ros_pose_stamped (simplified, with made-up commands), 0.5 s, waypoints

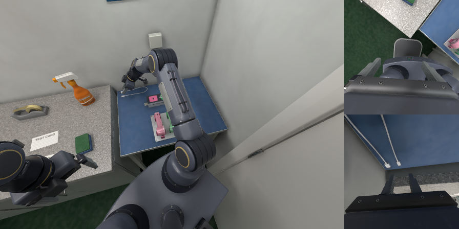R 685 -251 76, 38 49 -79, -81 59 -3, 36. L 252 125 308, 0 0 -100, 2 -100 0, 110. Base. Head -45 58. Camera 22 -49 737, 38 -38 -85, -71 -71 0
right_pose: {position: {x: 0.6847, y: -0.2515, z: 0.0763}, orientation: {x: -0.434, y: 0.839, z: 0.137, w: 0.297}}
right_gripper: {position: 0.0361}
left_pose: {position: {x: 0.2524, y: 0.1246, z: 0.3083}, orientation: {x: -1.000, y: -0.009, z: 0.001, w: 0.002}}
left_gripper: {position: 0.1100}
base: {forward: 0.0000, left: 0.0000, turn_left: 0.000}
head: {pan: -0.785, tilt: 1.008}

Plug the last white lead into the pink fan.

right_pose: {position: {x: 0.6912, y: -0.2452, z: 0.0717}, orientation: {x: -0.412, y: 0.851, z: 0.141, w: 0.294}}
left_pose: {position: {x: 0.2520, y: 0.1244, z: 0.3084}, orientation: {x: -1.000, y: -0.009, z: 0.001, w: 0.002}}
base: {forward: 0.0001, left: 0.0000, turn_left: 0.000}
head: {pan: -0.783, tilt: 1.006}
